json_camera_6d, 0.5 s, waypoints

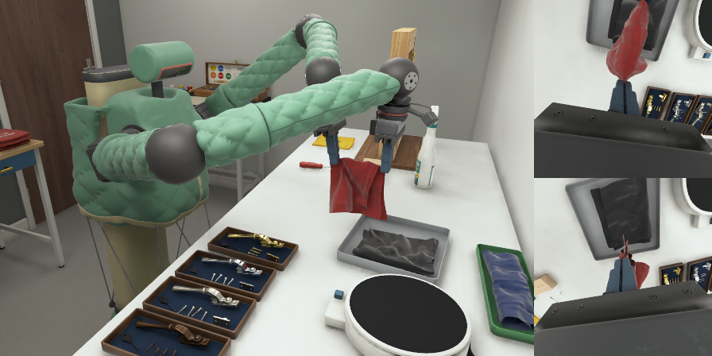R 284 -27 952, -1 92 39, -46 35 -82, 2. L 171 -48 1007, 18 94 29, -47 34 -82, 2. Base. Camera 558, 0 -92 -39
{"right": {"position": [0.284, -0.027, 0.952], "rotation": [0.886, 0.189, -0.424, -0.464, 0.345, -0.816], "gripper": 0.002}, "left": {"position": [0.171, -0.048, 1.007], "rotation": [0.867, -0.010, -0.498, -0.465, 0.340, -0.817], "gripper": 0.002}, "base": [0.000, 0.000, 0.000]}

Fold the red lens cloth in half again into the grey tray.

{"right": {"position": [0.304, -0.004, 0.896], "rotation": [0.884, 0.190, -0.427, -0.467, 0.344, -0.815], "gripper": 0.003}, "left": {"position": [0.192, -0.026, 0.952], "rotation": [0.866, -0.013, -0.500, -0.466, 0.339, -0.817], "gripper": 0.002}, "base": [0.000, 0.000, 0.000]}
